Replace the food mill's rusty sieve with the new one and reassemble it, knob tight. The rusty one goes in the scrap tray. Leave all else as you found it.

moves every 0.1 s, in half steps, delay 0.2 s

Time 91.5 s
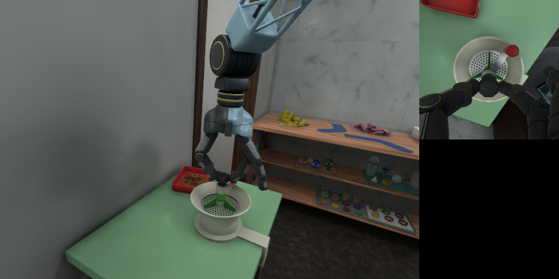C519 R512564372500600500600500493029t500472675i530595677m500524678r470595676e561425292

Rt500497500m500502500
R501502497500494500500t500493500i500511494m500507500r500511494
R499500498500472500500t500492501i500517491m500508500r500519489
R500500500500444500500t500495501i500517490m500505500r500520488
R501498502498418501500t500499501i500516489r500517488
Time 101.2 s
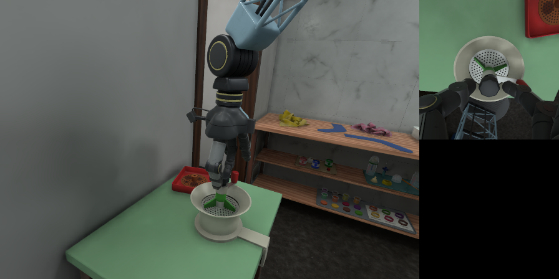C519 R512564372500600500525500597043t500466676i530624658m500532678r470621660e571415311

R502498499498396501500e520486539
R502500499500396500500
R500500500500396500500
R501500502500396500500
R501498502498396501500
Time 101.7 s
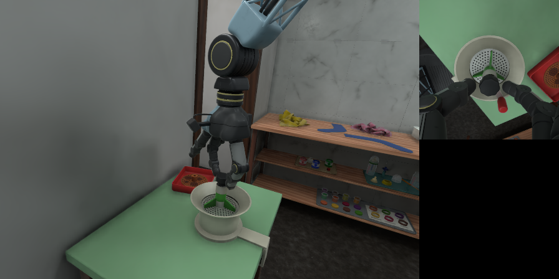C519 R512564371500600500438500578043t500466676i530623658m500532678r470625657e576412321

R502498499498396501500
R500500500500396500500
R500500500500396500500e514498531
R500500500499398498500
R502498499499398498500
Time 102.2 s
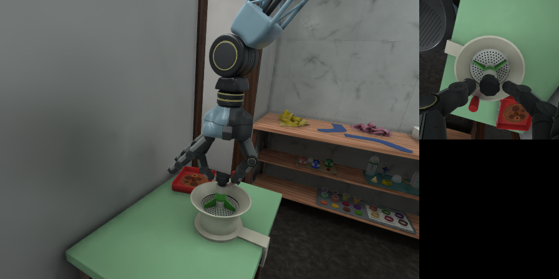C519 R512564371500600500400500498043t500466676i530623658m500532678r470625657e581410331

R500500500498396501500
R500500500498396501500
R501500502500396500500
R500498500500396500500
R502498499499406498500
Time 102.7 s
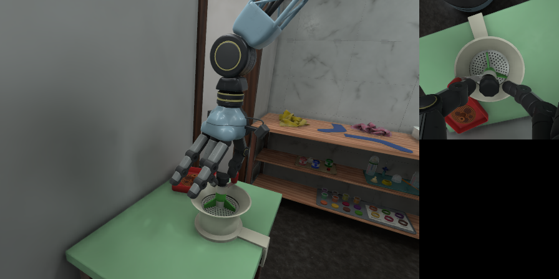C519 R512564371500600500440500420043t500466676i530623658m500532678r470625657e585409340

R502500499499420498500e510502524
R500502500500446500500
hold
R500498500498496501500
hold
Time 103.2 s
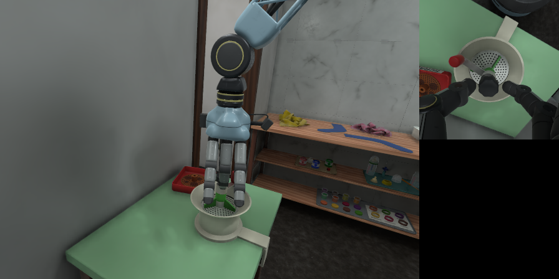C519 R512564371500600501495501400043t500466676i530623658m500532678r470625657e587410346

R500500500
Rt500502500m500498500
Rt500504500m500495500
hold
Rt500504500m500495500
Rt500504500m500495500
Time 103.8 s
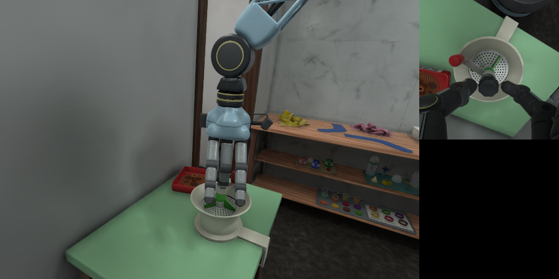C519 R512564371500600500495500400037t500469675i530623658m500529678r470625657e588410346

Rt500504500m500495500
Rt500504500m500495500
Rt500501500m500497499r500499500
Rt500513496i500499501m500479492r500497503
Rt500524490i500495504m500463482r500493506
R500500500500508500500t500530487i500491507m500456476r500493506
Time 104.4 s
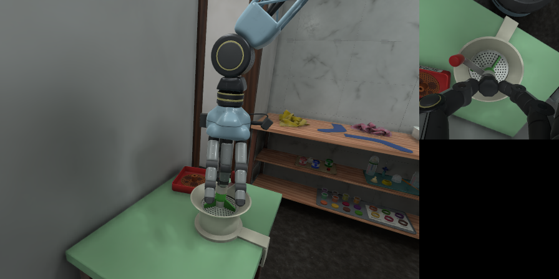C519 R512564371500600500495500400028t500473676i530623659m500523678r470624658e588410346

R501498502500536500500i500492507r500490508
R501498502502566499500t500530487i500492506m500456476r500493505
R500498500502588499500i500492505r500496503
R500498500500598500500i500492505r500498501e484498459
R501498502501602502500i500492505
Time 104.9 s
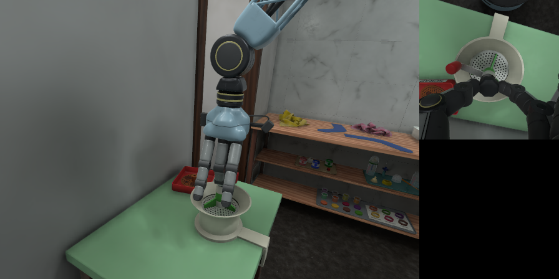C519 R512564371500600500457500410025t500474675i530611668m500523677r470608670e586410343

R501498502502602499500i500492505
R501498502502604499500r500496502
R501498502502604499500r500494503
R503498501502602499500
R503498501500602500500r500494503
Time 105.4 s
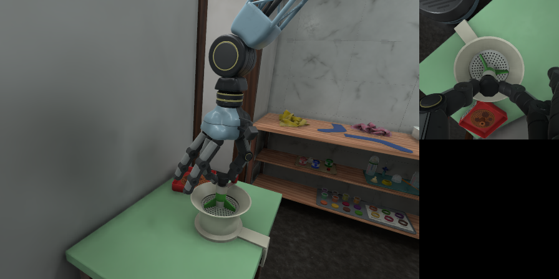C519 R512564371500600500402500478025t500474675i530600674m500523677r470605672e582410333

R503498501500602500500r500494503e482504460
R503498501502604499500
R503500501501604497500r500496502
R503500501500604500500
R503500501500606500500
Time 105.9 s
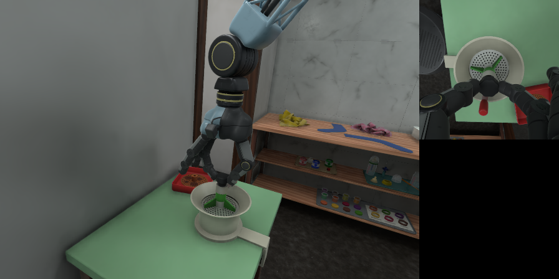C519 R511564371500600500423500563025t500474675i530600675m500523677r470597675e577411324

R503500501500606500500
R503500501499608498500e476516451
R503500501499608498500
R502500499501608497500
R502500499502608499500
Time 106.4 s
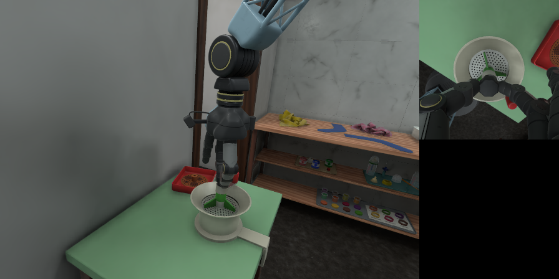C519 R511564372499600500505500600025t500474675i530600675m500523677r470596676e572414313

R502500499500608500500
R502500499500606500500
R502500499500604500500e471526449
R502500499500604500500
R500500500500598500500
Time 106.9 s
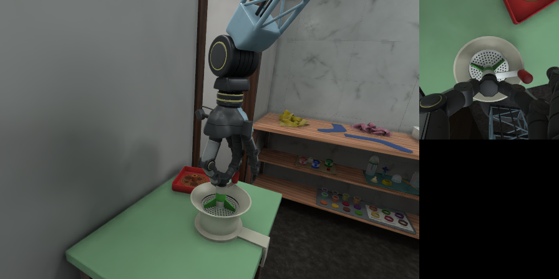C519 R512564372500600500584500555025t500474675i530600675m500523677r470596676e566419302

R500500500500586500500
R500500500500560500500
R500498500500528500500
hold
R500500500500500500500
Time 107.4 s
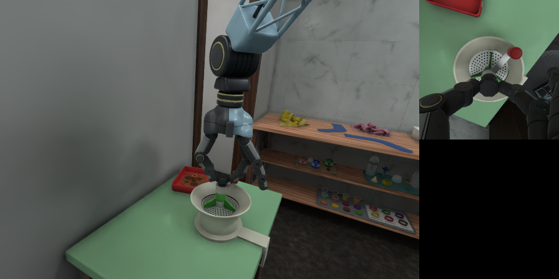C519 R512564372500600500600500495025t500474675i530600675m500523678r470596676e562425294

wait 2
R500498500500502500500t500521492m500467485r500499500
R500498500500504500500t500506498m500490497
R500500500500504500500t500499500m500500501r500501500
R500500500m500500499r500501500
Rt500499500m500500499
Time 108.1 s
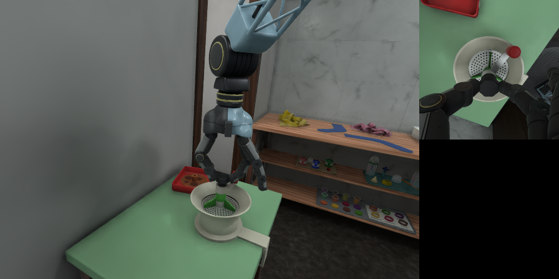C519 R512564372500600500600500493027t500474675i530600675m500524678r470595676e561425293

hold
Rt500497500m500502500
R500500500500496500500t500493500i500509494m500507500r500511494
R500500500500474500500t500492500i500514491m500508500r500517490
R500500500500446500500t500496500i500519487m500505500r500520487
R503498501500418500500i500515489m500501500r500516489e520476535
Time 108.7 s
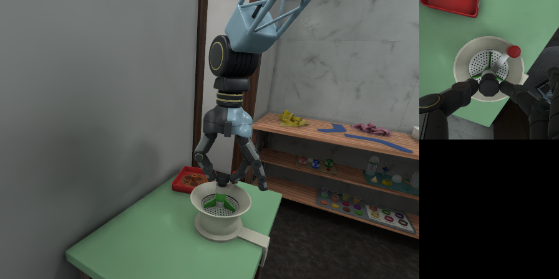C519 R512564372500600500600500494035t500470675i530602674m500528678r470598675e561425293

R502498499498404501500i500510492r500512491
R500500500498396501500i500506495r500507494
R500498500498396501500
R500498500500396500500r500502498e525478542
R502498499500396500500r500505496
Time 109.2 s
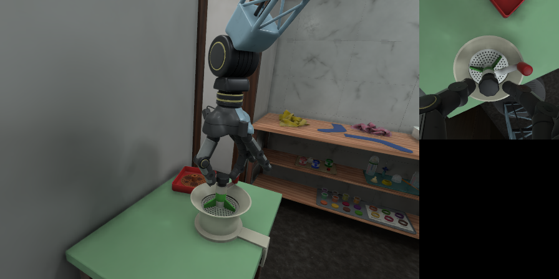C519 R512564372500600500575500566044t500465675i530624658m500532678r470622659e568418305

R502500499500396500500
R503500501498396501500r500502498
R500500500498396501500e521484541
R500500500498396501500
R500498500500396500500
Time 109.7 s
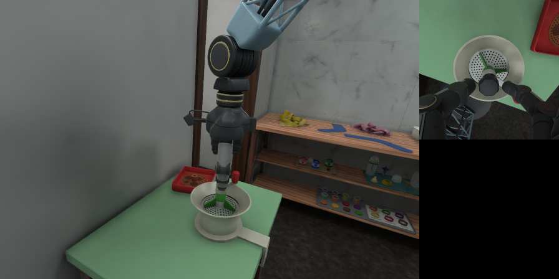C519 R512564372500600500494500600044t500465675i530625657m500532678r470625657e573413316

R501498502500396500500
R502500499500396500500
R500500500498398501500
R502498499498398501500e516494535
R501498502500396500500
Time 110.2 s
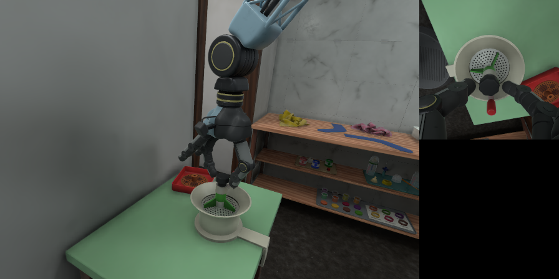C519 R512564371500600500417500555044t500465675i530625657m500532678r470625657e578411326

R499500498500396500500
R500500500499396498500
R503500501499396498500
R502500499498396501500
R500500500498396501500
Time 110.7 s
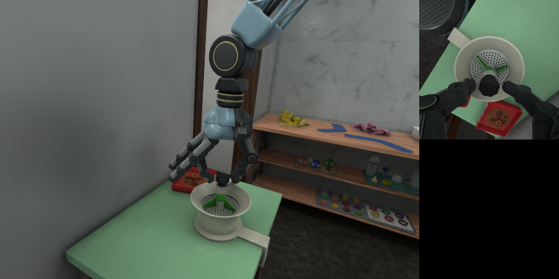C519 R512564371500600500405500468044t500465675i530625657m500532678r470625657e582410335

R501498502500396500500
R500500500500398500500e512500530
R501500497499408498500
R500500500499424498500
R501500502500454500500
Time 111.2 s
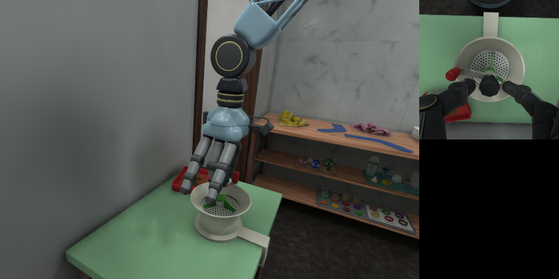C519 R512564371500600500467500406044t500465675i530625657m500532678r470625657e586409344

R501500502498482501500
hold
R500500500500500500500
hold
hold
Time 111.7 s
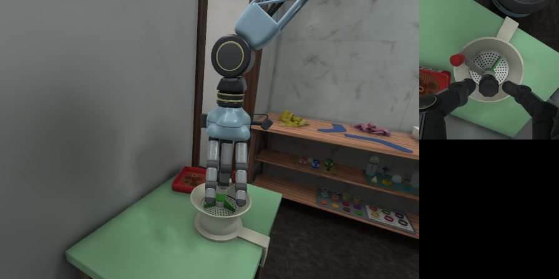C519 R512564371500600500495500400044t500465675i530625657m500532678r470625657e587410346

Rt500502500m500497500
Rt500504500m500496500
Rm500496500
Rt500504500m500496500
Rt500504500m500496500
